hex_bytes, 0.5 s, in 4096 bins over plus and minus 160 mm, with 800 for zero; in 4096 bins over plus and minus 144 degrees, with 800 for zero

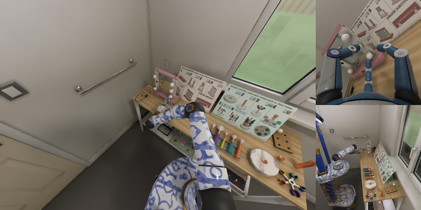R 102 642 570, 61 1 79, 19 97 -16, 46, tips 0 -30 146, 27 16 147, -27 16 146. Base. Head 22 50. Camera 805, 0 77 64, 100 0 0

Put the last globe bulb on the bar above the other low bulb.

800800800800800800AD5800800800800800800800800800821687800800800
